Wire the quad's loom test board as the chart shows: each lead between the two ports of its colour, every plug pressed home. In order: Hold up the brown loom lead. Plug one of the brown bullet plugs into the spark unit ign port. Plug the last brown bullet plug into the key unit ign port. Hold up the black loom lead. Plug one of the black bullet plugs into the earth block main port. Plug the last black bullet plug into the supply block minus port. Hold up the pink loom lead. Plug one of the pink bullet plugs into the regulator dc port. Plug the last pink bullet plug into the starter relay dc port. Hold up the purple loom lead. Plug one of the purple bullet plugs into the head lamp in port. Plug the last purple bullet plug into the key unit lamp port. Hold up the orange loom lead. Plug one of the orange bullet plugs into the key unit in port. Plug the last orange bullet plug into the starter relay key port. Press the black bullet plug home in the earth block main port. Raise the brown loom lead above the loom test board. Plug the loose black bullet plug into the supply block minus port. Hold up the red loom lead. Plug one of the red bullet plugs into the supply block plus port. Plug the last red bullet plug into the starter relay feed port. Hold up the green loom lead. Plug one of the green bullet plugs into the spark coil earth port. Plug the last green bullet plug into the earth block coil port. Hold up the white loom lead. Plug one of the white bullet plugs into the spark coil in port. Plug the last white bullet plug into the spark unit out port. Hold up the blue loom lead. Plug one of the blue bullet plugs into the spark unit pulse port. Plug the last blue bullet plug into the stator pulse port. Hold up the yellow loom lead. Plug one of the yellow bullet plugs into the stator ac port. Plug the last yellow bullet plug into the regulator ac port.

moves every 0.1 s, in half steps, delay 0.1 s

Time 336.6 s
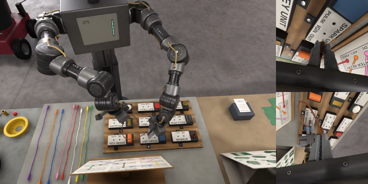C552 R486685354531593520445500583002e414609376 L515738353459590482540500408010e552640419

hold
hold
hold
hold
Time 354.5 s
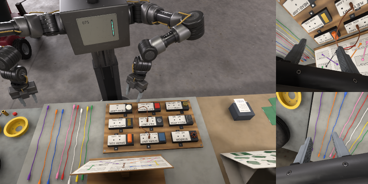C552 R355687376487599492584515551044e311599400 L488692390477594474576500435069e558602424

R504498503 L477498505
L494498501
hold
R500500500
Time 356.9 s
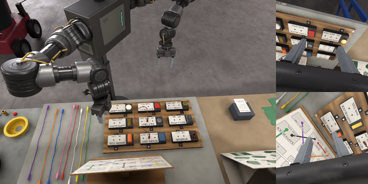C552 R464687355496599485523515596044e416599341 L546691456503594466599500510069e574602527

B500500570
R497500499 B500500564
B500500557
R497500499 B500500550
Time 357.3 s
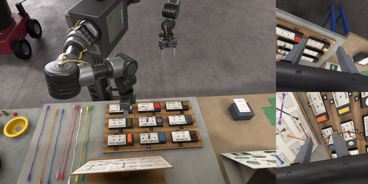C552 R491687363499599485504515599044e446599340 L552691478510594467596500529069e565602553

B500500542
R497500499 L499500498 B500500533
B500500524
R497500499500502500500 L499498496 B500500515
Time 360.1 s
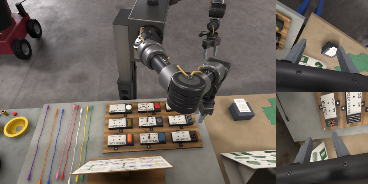C552 R577688354501599484494516599044e534600327 L625691476513594469592500540069e629601552

R500548441
R502562418
R504574405
R504578401
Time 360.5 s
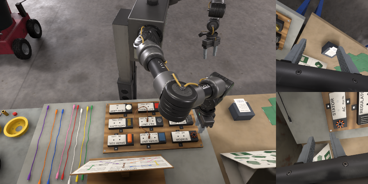C552 R577700339501599485494515599034e528609323 L624691476513594469592500540069e629601552

R504578401e472552489
R505576402e485554493
R501578404e492554495
R499578404e499552496
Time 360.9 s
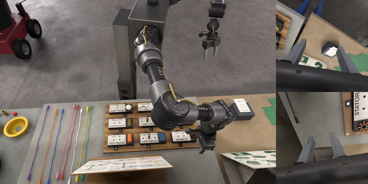C552 R578716319500599485494515599034e525620322 L624691476513594469592500540069e629602552

R498574413e504542501 Le501500502
R498566424
R497560433
R496560436
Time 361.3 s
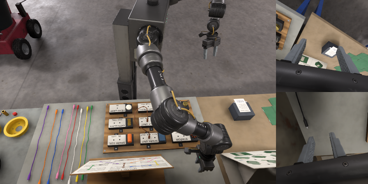C552 R577731302501599485494515599034e527627322 L624691476513594469592500540069e629602552

R494560438e525542506
R493560441
R495550451
R498536465
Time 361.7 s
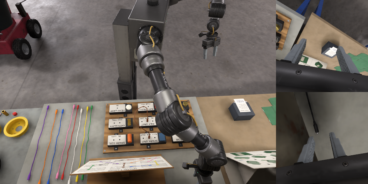C552 R576742290501599485494515599034e532635324 L624691476513594469592500540069e629602552

R500518483
hold
hold
hold
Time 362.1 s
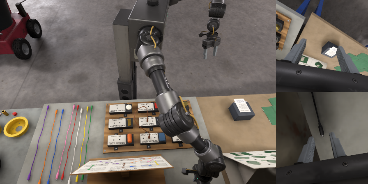C552 R576745288501599485494516599034e534637324 L624691476513594469592500540069e629602552

hold
R500520494504500501489
R500540489507502502500
R500552489507502502500
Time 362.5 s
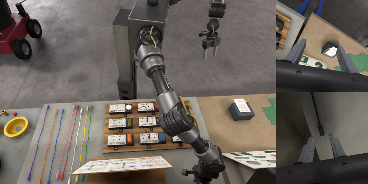C552 R575749287501599487494513599024e537640326 L624691476513594469592500540069e629602552

R501550491504500501500
R500540494
R499526496
R499512498
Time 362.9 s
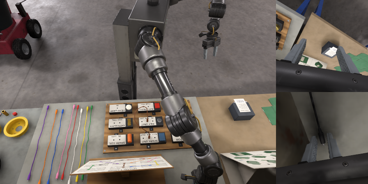C552 R575757285500599489494511599023e542648329 L625691476513594469592500540069e629602552

hold
hold
R500500500500500500477
hold
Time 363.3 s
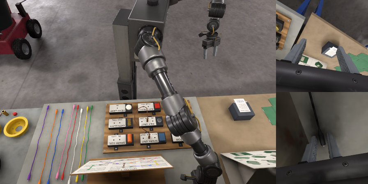C552 R576758285500599489494511599021e542649330 L624691476513594469592500540069e629602552

hold
hold
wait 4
R517494506
R537490514500496500500
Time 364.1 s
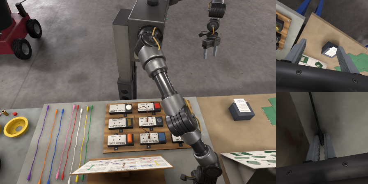C552 R576758285500599489494511599011e543649330 L624691476513594469592500540069e629602552

R553488530503488501500
R556492543503478503500
R556494554503472503500
R554498559503468503500
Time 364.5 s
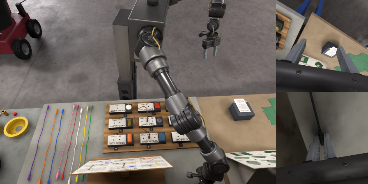C552 R586756292500600491483509598011e550647332 L625691476513594469592500540069e629602552

R550502554503470503500
R545504547503478501500e538496518
R536508536503488501500
R527510528500494500519
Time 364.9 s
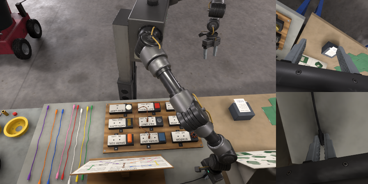C552 R596756303500600493466507594011e557647336 L624691476513594469592500540069e629601552

R514508516
hold
hold
hold
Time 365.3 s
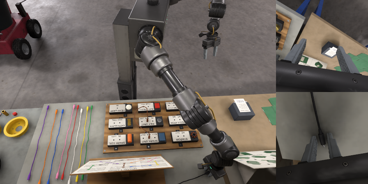C552 R599758305500600493464507593030e558648337 L624691476513594469592500540069e629602552

hold
hold
hold
R500496500
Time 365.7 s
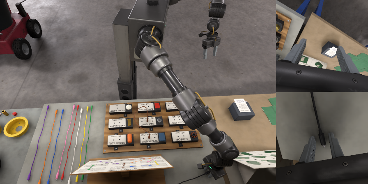C552 R599758305500600493464507593030e558648337 L625691476513594469592500540069e629602552

R500480500
R497462499500500500514
R480446492502500499500
R457444486504502501500
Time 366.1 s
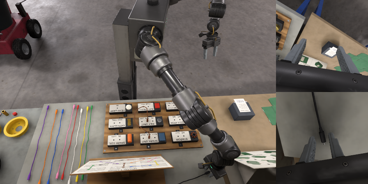C552 R598752305500600493464507593030e555642333 L625691476513594469592500540069e629602552

R432460478506504500500e430470460
R418480474507504502500
R411492471507504502500
R418496473506504500500
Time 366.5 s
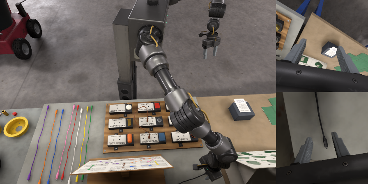C552 R584745300500600496466503594044e540637326 L624691476513594469592500540069e629602552

R432498478506504500500
R455496487
R476496494
hold
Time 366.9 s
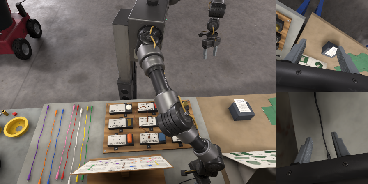C552 R572745296500600500468500595044e531636324 L624691476513594469592500540069e629602552

hold
hold
R498522501500504500480
R496544501500508500500
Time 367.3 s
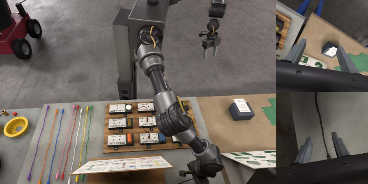C552 R572745296500600500468500595044e532637324 L625691476513594469592500540069e629602552

R496558501500508500500
R497554499
R498544501500502500500
R500528500
